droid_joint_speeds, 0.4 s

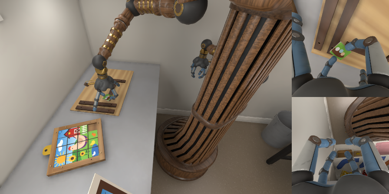R joints -1 -36 1 138 1 -102 -89, 266 -242 23, 0 0 -100, 1 100 0, 50, tips 0 -35 178, 35 0 179, 0 35 179, -35 0 179. L joints -5 83 127 115 -65 -61 91, 385 561 65, 0 0 -100, 87 50 0, 45, tips 0 33 164, 136 0 166, 0 -31 163, -136 0 165. Torso joints 449. Base. Camera -362 755 785, 59 -41 -70, -56 -83 2

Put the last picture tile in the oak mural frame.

[0.00, 0.00, 0.00, 0.00, 0.00, 0.00, 0.00, 0.75, 0.000, 0.000, 0.000, 0.000, 0.000, 0.000, 0.000, 0.000, 0.000, 0.000, 0.000, 0.000, 0.65, -0.06, -0.11, -0.17, -0.08, -0.04, 0.47, 0.79, 0.000, 0.000, 0.000, 0.000, 0.000, 0.000, 0.000, 0.000, 0.000, 0.000, 0.000, 0.000, -0.001, 0.000, 0.000, 0.000]
